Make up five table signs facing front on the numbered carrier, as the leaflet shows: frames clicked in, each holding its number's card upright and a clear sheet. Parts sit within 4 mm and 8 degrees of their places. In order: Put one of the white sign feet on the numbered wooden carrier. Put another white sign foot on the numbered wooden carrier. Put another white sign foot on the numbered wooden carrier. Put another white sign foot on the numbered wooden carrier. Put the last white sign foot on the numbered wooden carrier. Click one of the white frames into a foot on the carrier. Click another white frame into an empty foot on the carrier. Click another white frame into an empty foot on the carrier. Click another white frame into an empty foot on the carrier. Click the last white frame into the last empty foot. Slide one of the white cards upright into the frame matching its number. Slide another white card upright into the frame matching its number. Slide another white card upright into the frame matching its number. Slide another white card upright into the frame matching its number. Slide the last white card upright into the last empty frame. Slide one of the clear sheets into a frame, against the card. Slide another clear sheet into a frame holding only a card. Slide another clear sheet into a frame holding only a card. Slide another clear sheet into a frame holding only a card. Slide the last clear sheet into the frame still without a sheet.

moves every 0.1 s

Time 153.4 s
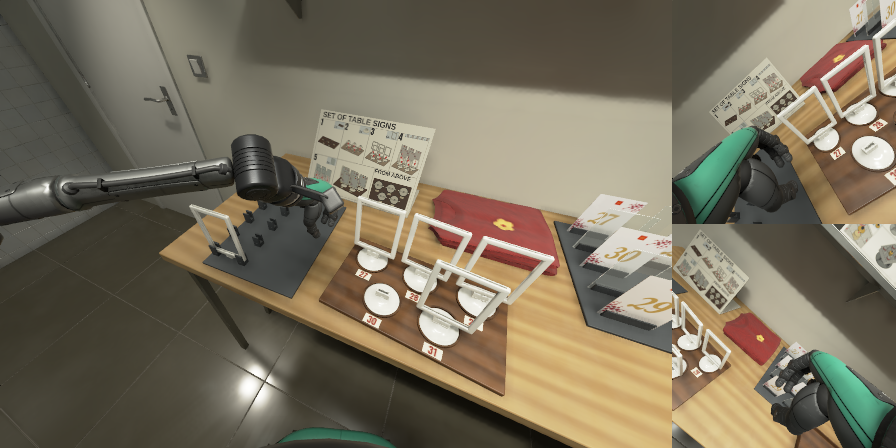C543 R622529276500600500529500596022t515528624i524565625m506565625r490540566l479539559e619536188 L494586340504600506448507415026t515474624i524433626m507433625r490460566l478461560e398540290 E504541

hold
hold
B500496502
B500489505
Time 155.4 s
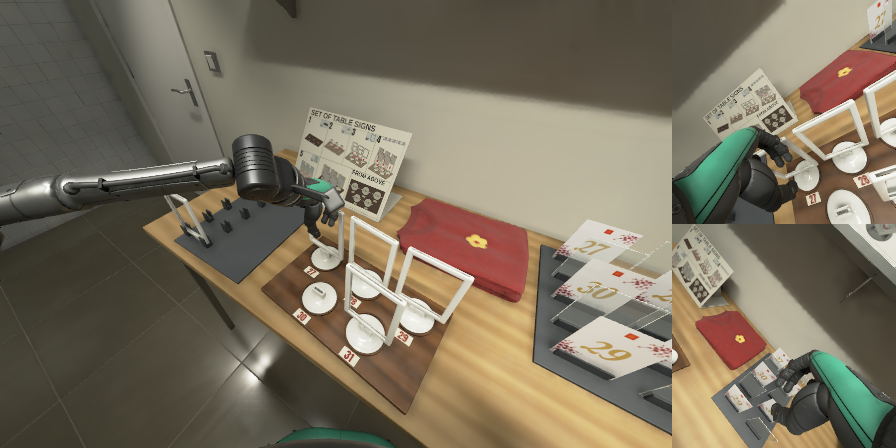C543 R622530276499600500529500596022t515528624i524565625m506565625r490540566l479539559e618536188 L494586340503600506448507415026t515474624i524433626m507433625r490460566l478461560e397540290 E504541

hold
hold
hold
hold
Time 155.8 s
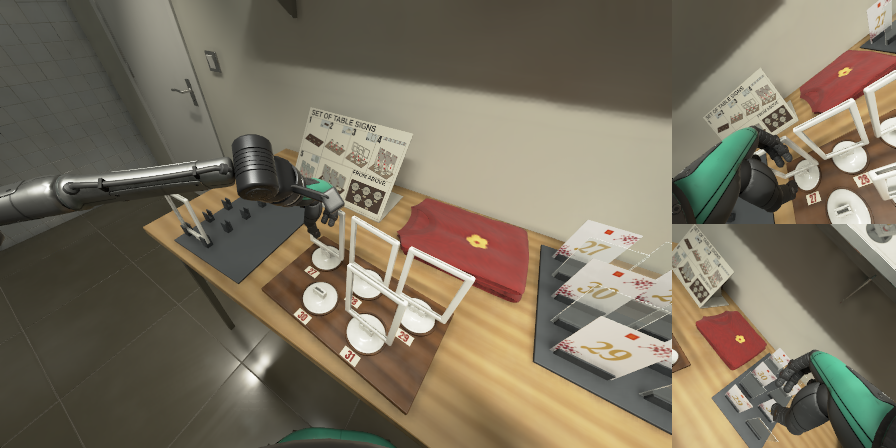C543 R622529276500600500529500596022t515528624i524565625m506565625r490540566l479539559e618536188 L494586340503600506448507415026t515474624i524433626m507433625r490460566l478461560e397540290 E504541

hold
hold
L487500505
L474500510
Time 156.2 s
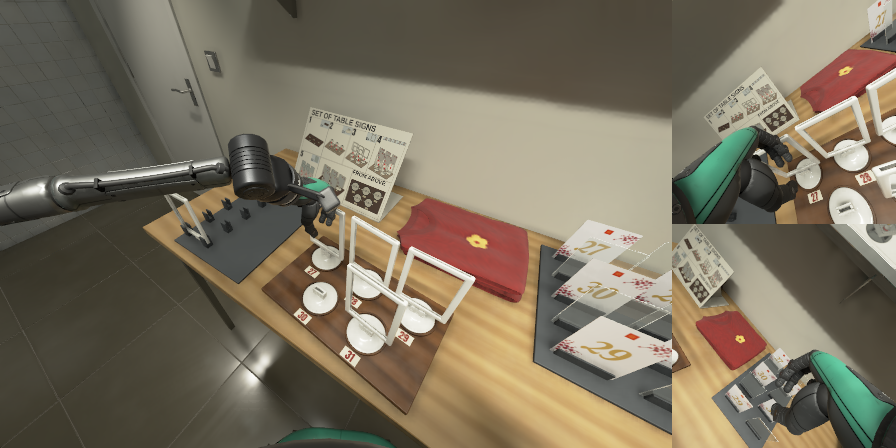C543 R622529276500600500529500596022t515528624i524565625m506565625r490540566l479539559e618536188 L491586341503600506448507415026t515474624i524433626m507433625r490460566l478461560e397540289 E504541

L460499516
L452499519
L447499521500501500500
L447500522
